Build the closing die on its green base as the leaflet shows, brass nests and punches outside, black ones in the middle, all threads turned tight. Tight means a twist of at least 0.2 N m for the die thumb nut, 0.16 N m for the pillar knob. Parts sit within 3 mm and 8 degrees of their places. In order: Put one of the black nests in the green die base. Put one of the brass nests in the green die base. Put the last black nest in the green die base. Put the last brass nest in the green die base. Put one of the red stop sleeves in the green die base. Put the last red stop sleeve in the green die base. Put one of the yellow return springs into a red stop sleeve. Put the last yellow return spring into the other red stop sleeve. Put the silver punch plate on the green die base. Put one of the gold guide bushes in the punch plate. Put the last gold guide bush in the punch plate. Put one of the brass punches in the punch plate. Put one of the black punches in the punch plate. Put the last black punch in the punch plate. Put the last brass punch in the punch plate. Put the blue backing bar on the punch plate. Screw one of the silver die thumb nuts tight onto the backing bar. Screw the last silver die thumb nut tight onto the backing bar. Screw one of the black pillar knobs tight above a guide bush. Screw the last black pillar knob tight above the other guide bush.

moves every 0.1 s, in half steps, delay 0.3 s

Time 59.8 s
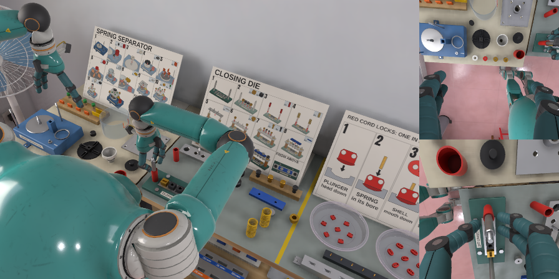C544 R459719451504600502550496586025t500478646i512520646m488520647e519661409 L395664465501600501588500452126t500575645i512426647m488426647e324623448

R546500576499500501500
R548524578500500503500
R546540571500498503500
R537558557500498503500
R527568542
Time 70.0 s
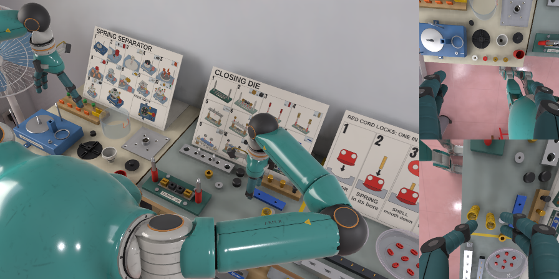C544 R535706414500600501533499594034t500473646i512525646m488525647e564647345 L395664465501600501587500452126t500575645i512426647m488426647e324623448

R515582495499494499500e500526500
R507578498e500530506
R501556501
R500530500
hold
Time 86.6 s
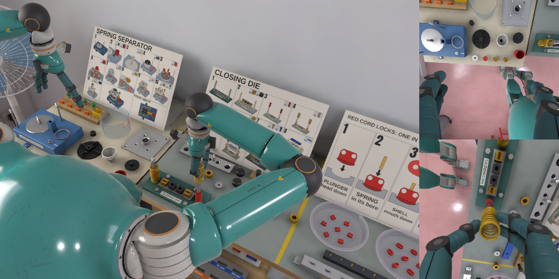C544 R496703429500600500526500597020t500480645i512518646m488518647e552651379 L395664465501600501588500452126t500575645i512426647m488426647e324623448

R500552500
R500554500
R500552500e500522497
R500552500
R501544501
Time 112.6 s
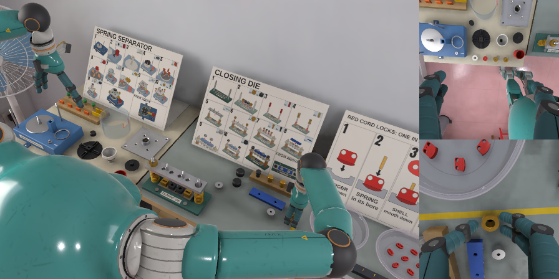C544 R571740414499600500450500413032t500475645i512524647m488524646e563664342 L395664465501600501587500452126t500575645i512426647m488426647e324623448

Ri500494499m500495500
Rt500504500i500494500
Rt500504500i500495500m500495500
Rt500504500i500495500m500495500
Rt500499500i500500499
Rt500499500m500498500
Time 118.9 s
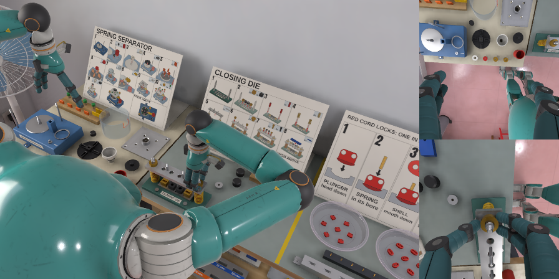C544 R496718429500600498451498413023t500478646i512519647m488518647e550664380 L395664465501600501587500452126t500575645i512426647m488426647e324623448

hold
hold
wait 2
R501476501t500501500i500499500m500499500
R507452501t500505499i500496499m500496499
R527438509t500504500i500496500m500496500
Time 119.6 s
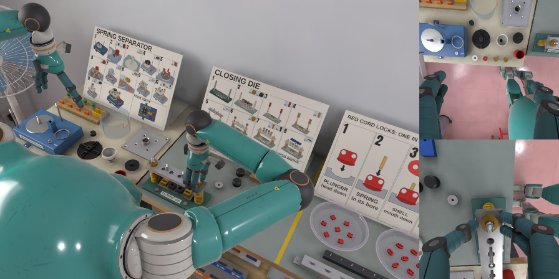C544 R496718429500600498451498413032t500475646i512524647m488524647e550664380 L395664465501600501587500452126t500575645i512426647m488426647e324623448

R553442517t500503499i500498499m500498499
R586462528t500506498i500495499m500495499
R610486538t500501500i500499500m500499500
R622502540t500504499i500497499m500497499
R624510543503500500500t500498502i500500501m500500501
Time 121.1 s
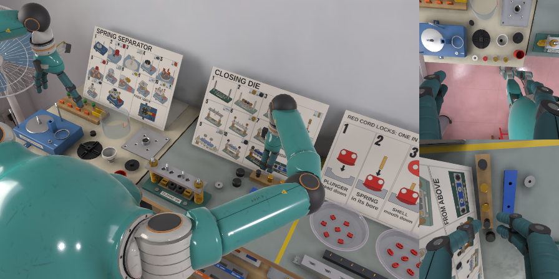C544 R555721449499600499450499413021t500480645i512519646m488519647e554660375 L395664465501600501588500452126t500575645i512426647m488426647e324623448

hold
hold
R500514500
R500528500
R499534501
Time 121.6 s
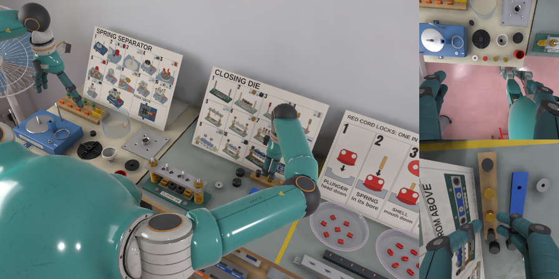C544 R557728450500600500450500413021t500480645i512519646m488519647e553664376 L395664465501600501587500452126t500575645i512426647m488426647e324623448

R500530500
R500518500
hold
hold
Rt500504500i500497500m500495499
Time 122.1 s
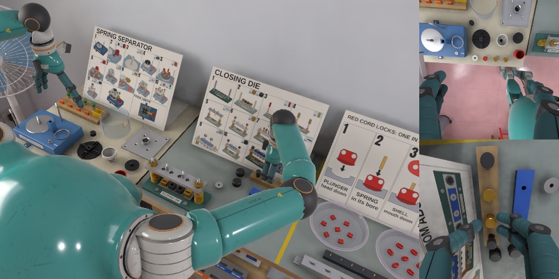C544 R556734450500600500450500413021t500480645i512519646m488519647e552667376 L395664465501600501587500452126t500575645i512426647m488426647e324623448

Rt500505500i500496500m500494499
Ri500496500
Rt500505500i500496500m500495500
Rt500505500i500496500m500496500
Rt500499500i500496500m500501500
Rt500501500i500500501m500499500
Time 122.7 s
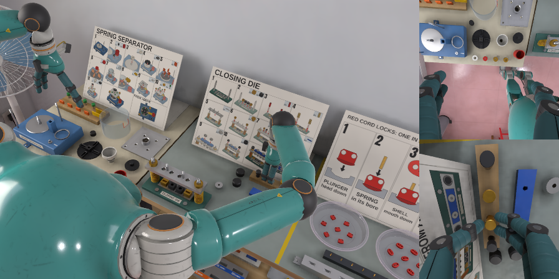C544 R556735450500600500450500413015t500484645i512517646m488515646e552667376 L395664465501600501587500452126t500575645i512426647m488426647e324623448

Rt500505498i500498499m500496499
Rt500510496i500496498m500493498
Ri500495497
Rt500508497i500494498m500493498
Rm500493497
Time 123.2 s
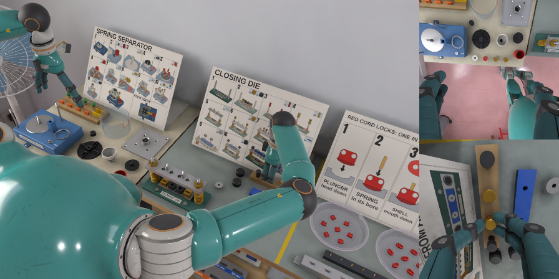C544 R556735450500600500450500413011t500485646i512514647m488514647e552667376 L395664465501600501587500452126t500575645i512426647m488426647e324623448

hold
hold
R500478500
R500454500
R496430502
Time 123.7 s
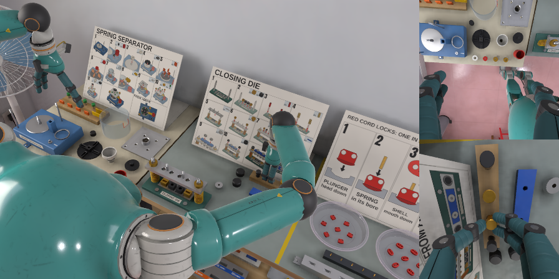C544 R556735450500600500450500413008t500487645i512513646m488512647e552667376 L395664465501600501587500452126t500575645i512426647m488426647e324623448

R487418499
R477414498
R465422497
R450432497
R438440499
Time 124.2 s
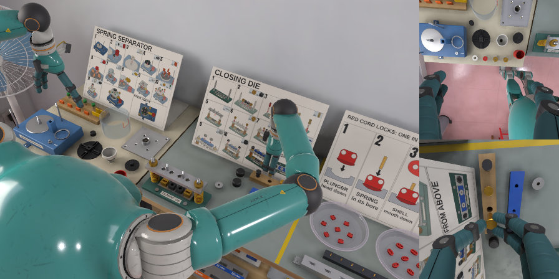C544 R555721450500600500450500413007t500488645i512514647m488511646e553661376 L395664465501600501587500452126t500575645i512426647m488426647e324623448

R425450498
R414460496
R402470496499500501500m500495499
R394478496
R387486495
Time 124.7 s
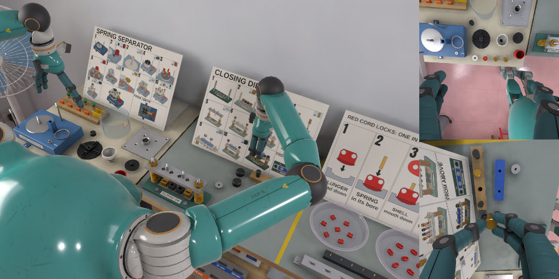C544 R541703449500600500450500414007t500488645i512514647m488511646e554653376 L395664465500600501588500452126t500575645i512426647m488426647e324623448

R378492495
R377498494
R375502495e458498551
R378504495e455480551
R378506495e448480553
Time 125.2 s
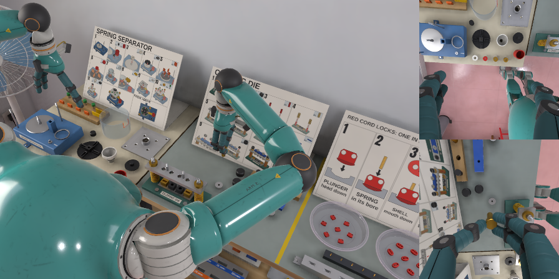C544 R512698448500600500450500414007t500488645i512514647m488511647e548652385 L395664465500600501587500452126t500575645i512426647m488426647e324623448

R385512494i500493497m500495498
R397516496
R429528497
R460538498
R484544499
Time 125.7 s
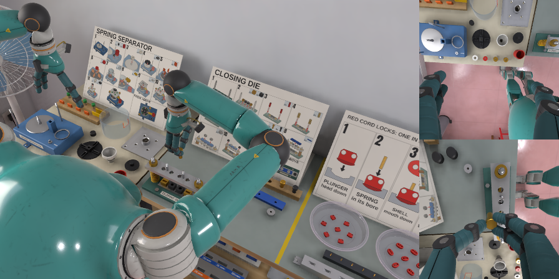C544 R479699446500600500450500414007t500488645i512514647m488511647e535650399 L395664465500600501588500452126t500575645i512426647m488426647e324623448

R497544500
R500528500
hold
hold
hold
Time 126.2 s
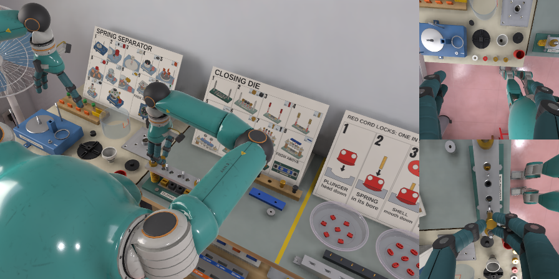C544 R468709446500600500450499414007t500488645i512513646m488511647e529655403 L395664465500600501587500452126t500575645i512426647m488426647e324623448

R501506501497500500500
R502512504494500503500
R500514503494500503500
R499514501
R500514500
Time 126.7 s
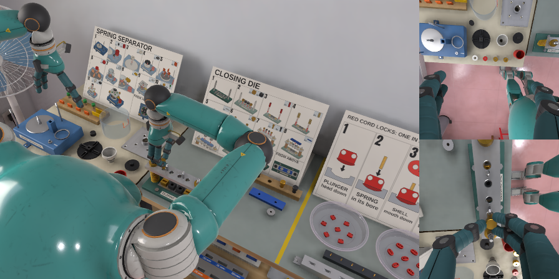C544 R468711446499600498450498414007t500488645i512513646m488511647e529656403 L395664465501600501587500452126t500575645i512426647m488426647e324623448

R500514500
R501516501
R501518501
R500516500
R500512500
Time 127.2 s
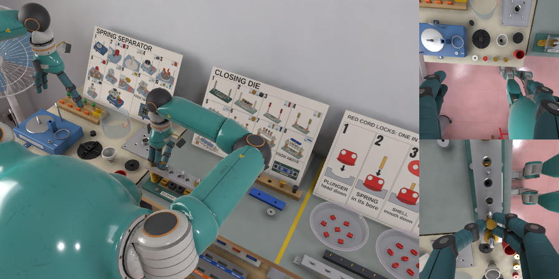C544 R468715446498600496450496414007t500488645i512513646m488511647e528659403 L395664465501600501587500452126t500575645i512426647m488426647e324623448

hold
R500502500
hold
hold
Rt500503499i500497499m500497499
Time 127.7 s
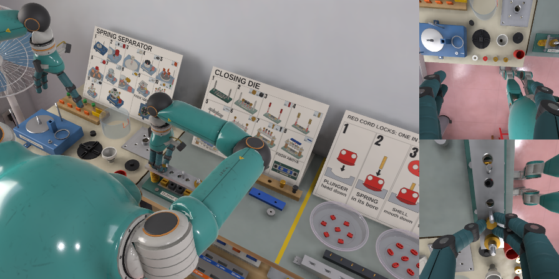C544 R468718446498600497450496414007t500488645i512513646m488511647e528661403 L395664465501600501587500452126t500575645i512426647m488426647e324623448

Rt500501500i500499500m500499500
Rt500498500i500501500m500502500
Rt500497500i500503500m500503500
Rt500496500i500504500m500504500
Rt500496500i500504500m500504500
Ri500502500
Rt500497500i500500499
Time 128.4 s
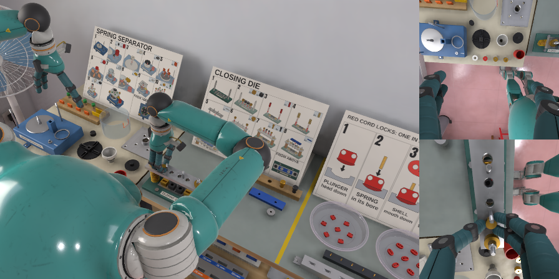C544 R468718446498600497450496414011t500486645i512515647m488513647e528661403 L395664465501600501587500452126t500575645i512426647m488426647e324623448

Ri500499500m500502500
Rt500499500
hold
hold
R501476499t500499500i500501500m500501500
R503450500
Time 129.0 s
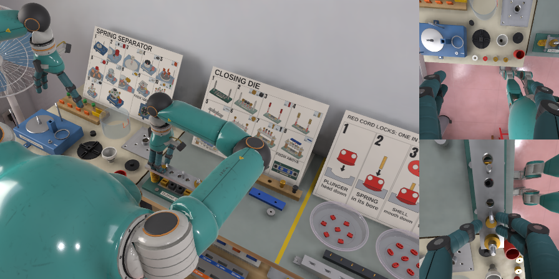C544 R468718446498600497450496414020t500481645i512518647m488518647e528661403 L395664465501600501587500452126t500575645i512426647m488426647e324623448

R516428504
R533422503i500501500
R562440507
R589470510
R612490512500498500500
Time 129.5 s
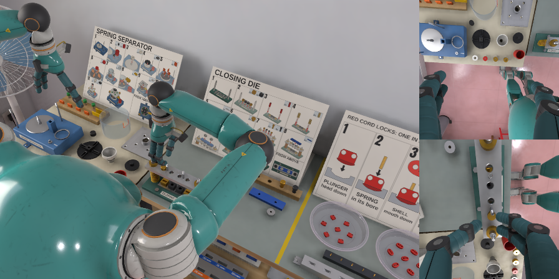C544 R470707447498600497450496414021t500480645i512518647m488519647e529655403 L395664465501600501587500452126t500575645i512426647m488426647e324623448

R625496516
R629502514501500499500
R626506514
R626512514503500497500
R622518513
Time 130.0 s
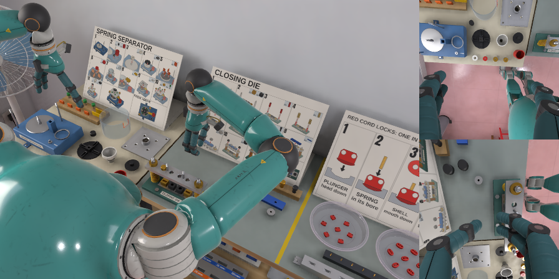C544 R498701450498600497451496413022t500480645i512519647m488519647e541650393 L395664465501600501587500452126t500575645i512426647m488426647e324623448

R614528513
R601536512503500500500
R587546510
R572554508
R555566505
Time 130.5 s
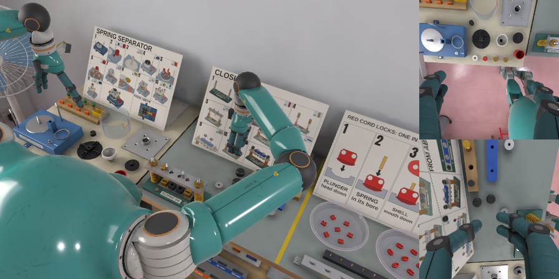C544 R530706454499600498451498413022t500480645i512519647m488519647e549651383 L395664465501600501588500452126t500575645i512426647m488426647e324623448

R540572504503500497500
R521566504
R510552501
R504528501
R500510500
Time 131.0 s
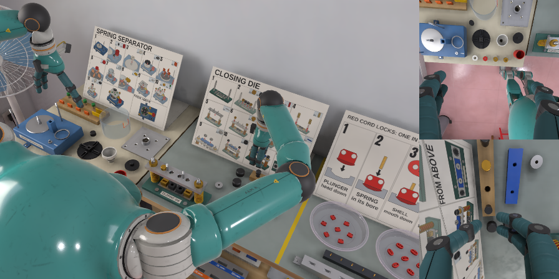C544 R546723455499600499451499413022t500480645i512519647m488519647e550658382 L395664465501600501587500452126t500575645i512426647m488426647e324623448

hold
hold
R500514500
R501528499
R501532499
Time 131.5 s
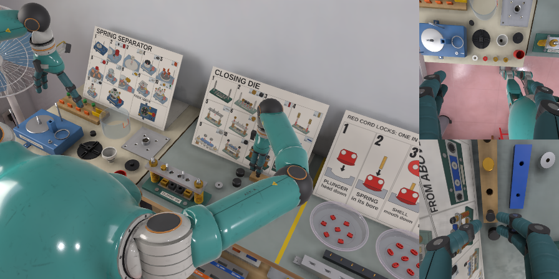C544 R547728456500600500451500413022t500480645i512519647m488519647e549662382 L395664465501600501587500452126t500575645i512426647m488426647e324623448

R500528500
R499518501
hold
hold
Rt500504500i500496500m500495500
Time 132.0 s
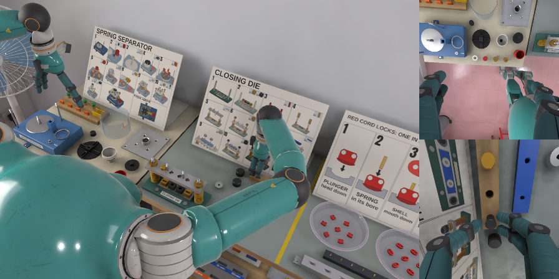C544 R547735455500600500451500413022t500480645i512519647m488519647e549665382 L395664465500600501587500452126t500575645i512426647m488426647e324623448

Rt500505500i500495500m500494500
Rt500505500i500495500m500494500
Rt500505500i500495500m500494500
Rt500505500i500495500m500494500
Rt500500499i500494500m500499499
Rt500504498i500497498m500496498
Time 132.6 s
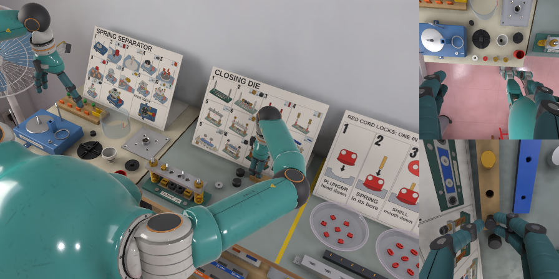C544 R547735455500600500451500413013t500484645i512515647m488514647e548665382 L395664465501600501587500452126t500575645i512426647m488426647e324623448

Rt500508496i500495497m500493497
Rt500509497m500494498
hold
Ri500495498
hold
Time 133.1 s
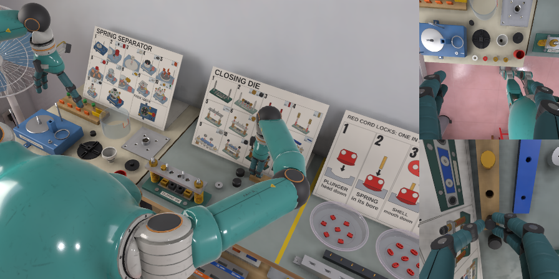C544 R547735455500600500451500413009t500486645i512512646m488511647e548665382 L395664465500600501587500452126t500575645i512426647m488426647e324623448

hold
R500480500
R499456499
R493430499
R486420498
R474418495
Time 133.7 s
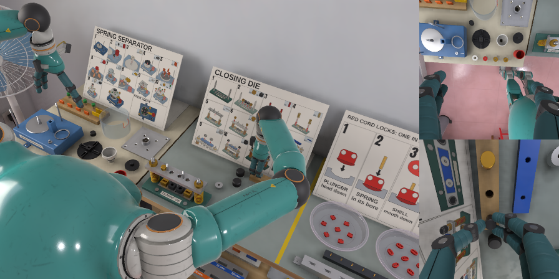C544 R547733455500600500451500413008t500487645i512513646m488511647e549664382 L395664465500600501587500452126t500575645i512426647m488426647e324623448

R460428493
R446440490
R433448489
R419460484
R406468483
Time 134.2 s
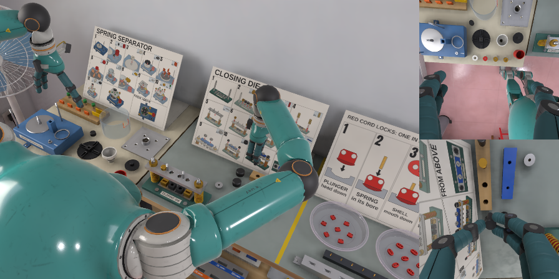C544 R542714454500600500451500413008t500487645i512513646m488511647e551655380 L395664465501600501588500452126t500575645i512426647m488426647e324623448

R395482481497500500500
R386490481
R382496480
R382500480
R380502478
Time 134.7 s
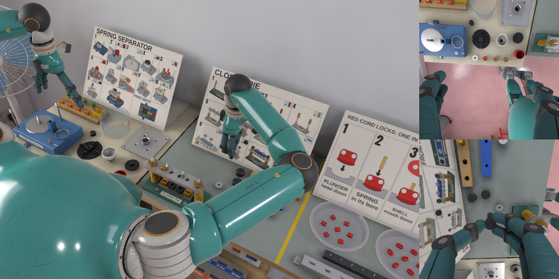C544 R519703450500600500450500413008t500487645i512513646m488511647e549651383 L395664465500600501587500452126t500575645i512426647m488426647e324623448

R385500480
R402500482
R420504485
R450512492
R474520495
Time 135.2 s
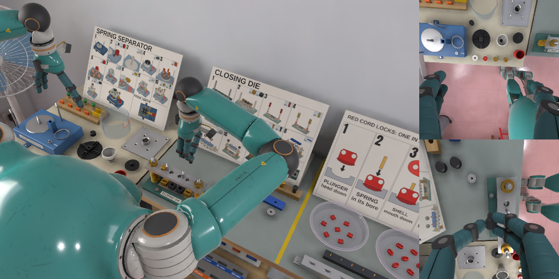C544 R487703444500600499450500413008t500487645i512513646m488511647e540652394 L395664465500600501587500452126t500575645i512426647m488426647e324623448

R491532497
R497538500
R500526500
hold
hold
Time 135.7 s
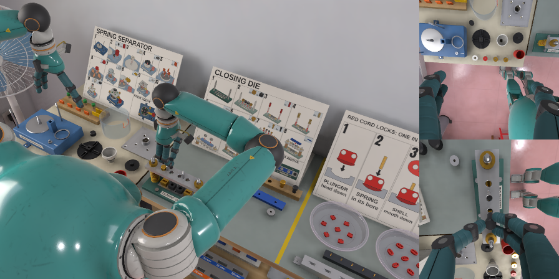C544 R474707442500600499450499413008t500487645i512513646m488511647e534655399 L395664465501600501587500452126t500575645i512426647m488426647e324623448

hold
R501506501500502500500
R503512503
R501514501
R499514501
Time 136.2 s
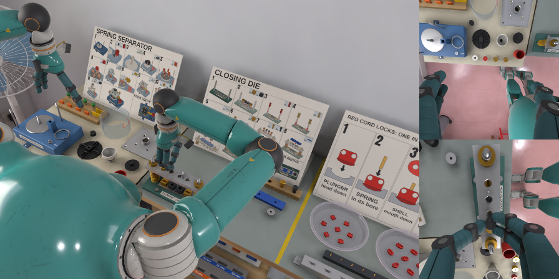C544 R474711442500600499450499413008t500487645i512513646m488511647e534657399 L395664465501600501587500452126t500575645i512426647m488426647e324623448

R500514500
R500514500
R500516500
R500516500
R501514501
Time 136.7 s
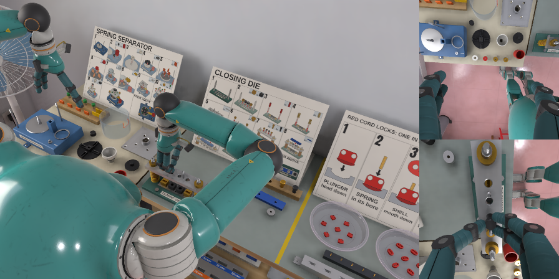C544 R474714442500600499450499414008t500487645i512513646m488511647e534659399 L395664465501600501588500452126t500575645i512426647m488426647e324623448

R501512501
R500508500
hold
hold
Rt500505498i500496498m500495498
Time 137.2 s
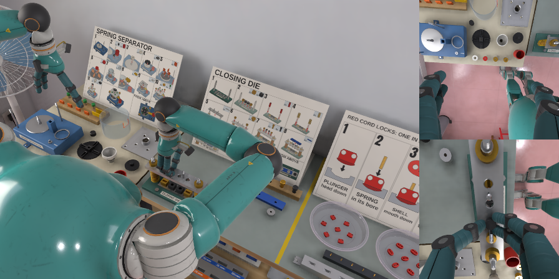C544 R475718442500600499450499414008t500487645i512513646m488512647e534661398 L395664465501600501587500452126t500575645i512426647m488426647e324623448

Rt500502499i500499499m500498499
Rt500499500i500501500m500501500
Rt500498500i500502500m500502500
Rt500497500i500503500m500503500
Rt500496500i500504500m500504500
Rt500497500i500503500m500504500
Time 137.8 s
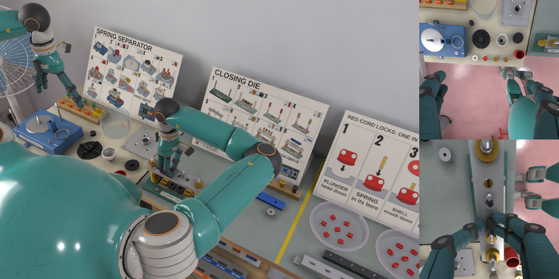C544 R475718442500600499450499414010t500486645i512514646m488512647e534661398 L395664465501600501587500452126t500575645i512426647m488426647e324623448

hold
hold
hold
R503480500t500499500i500501500m500503500
R511460500
R534450499t500499500m500502500
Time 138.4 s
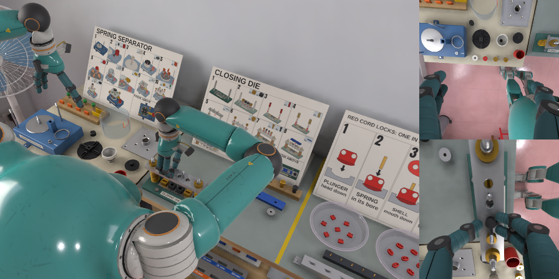C544 R475718442500600499450499414019t500481645i512518646m488517647e534661398 L395664465501600501587500452126t500575645i512426647m488426647e324623448

R561454497
R590462497
R612472495500500500500
R622480496
R624486496
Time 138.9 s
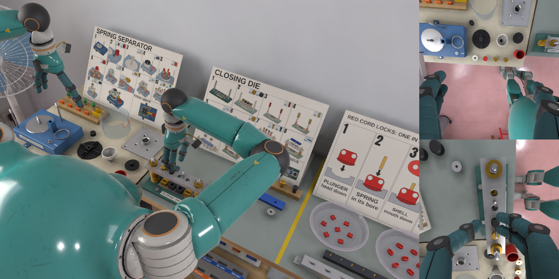C544 R482709442500600499450499414022t500480645i512519647m488519647e539655395 L395664465501600501587500452126t500575645i512426647m488426647e324623448

R626492495
R626496495
R627500496
R627502496501500499500
R624508496
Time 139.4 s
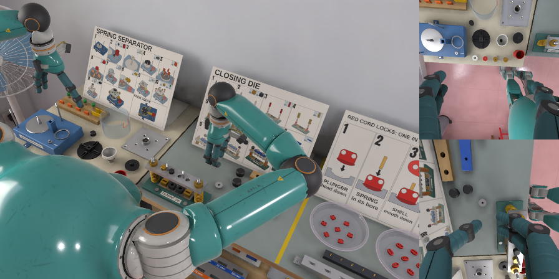C544 R511704441500600500450499414022t500480645i512519647m488519647e553651378 L395664465501600501587500452126t500575645i512426647m488426647e324623448

R624514496
R616524496
R607530497501498499500
R593540497
R579548498
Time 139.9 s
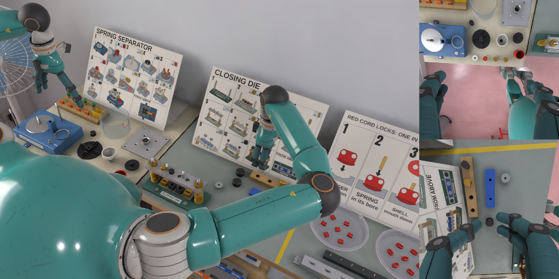C544 R548706440500600500450500413022t500480645i512519647m488519647e558651367 L395664465501600501588500452126t500575645i512426647m488426647e324623448

R561558500
R544564500
R525560499
R511548500
R503528500
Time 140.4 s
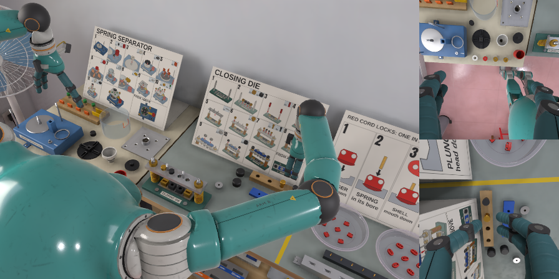C544 R572717439500600500451500413022t500480645i512519647m488519647e558655366 L395664465501600501587500452126t500575645i512426647m488426647e324623448

hold
hold
hold
R503514500
R503528500501502501500
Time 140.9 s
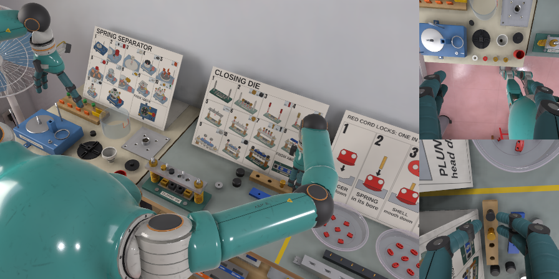C544 R575728439500600500451500413022t500480645i512519647m488519647e557660367 L395664465501600501587500452126t500575645i512426647m488426647e324623448

R500534500
R499528501500500500500
R500518500
hold
hold
